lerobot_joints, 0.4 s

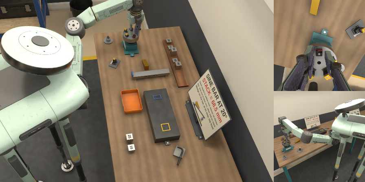R joints -62 114 85 74 68 102 -96, 757 212 164, 0 1 -100, -99 17 0, 24. Torso joints 606. Base. Camera -78 -749 1329, 40 43 -81, 78 -62 6
{"j1.pos": -61.9, "j2.pos": 114.3, "j3.pos": 84.5, "j4.pos": 74.0, "j5.pos": 68.2, "j6.pos": 101.5, "j7.pos": -95.7, "grip.pos": 20, "t1.pos": 606.2, "forward.pos": 0.0, "left.pos": 0.0, "turn_left.pos": 0.0}

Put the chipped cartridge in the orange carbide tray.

{"j1.pos": -62.7, "j2.pos": 112.8, "j3.pos": 85.0, "j4.pos": 75.7, "j5.pos": 68.7, "j6.pos": 99.8, "j7.pos": -96.0, "grip.pos": 20, "t1.pos": 606.2, "forward.pos": -0.1, "left.pos": 0.1, "turn_left.pos": 0.0}
